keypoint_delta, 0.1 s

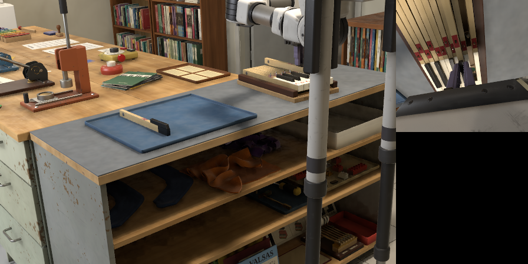R 362 469 2029, 0 100 0, 86 -1 52, 10. Camera 573, -2 34 94, 100 5 0

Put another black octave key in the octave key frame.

R500505500509500505491500495
